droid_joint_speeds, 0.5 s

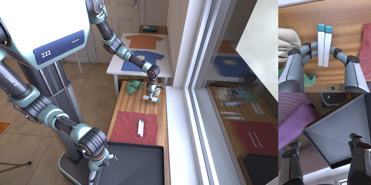R joints -1 -11 99 -11 -98 -92, 411 -179 142, 0 0 -100, 0 100 0, 126, tips 0 -75 146, 12 74 147, -12 74 147. L joints -13 30 83 31 -72 102, 330 430 43, 0 0 -100, 26 -96 0, 27, tips 0 21 145, 12 -24 146, -12 -24 146. Torso joints 851. Base. Camera 687 -347 846, -38 64 -66, 85 52 1

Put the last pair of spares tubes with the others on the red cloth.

[0.00, 0.00, 0.00, 0.00, 0.00, 0.00, 0.00, 0.000, 0.000, 0.000, 0.000, 0.000, 0.000, 0.000, 0.000, 0.000, 0.00, -0.13, 0.20, -0.16, -0.17, -0.35, 0.90, 0.000, 0.000, 0.000, 0.000, 0.000, 0.000, 0.000, 0.000, 0.000, 0.000, 0.000, 0.000, 0.000]
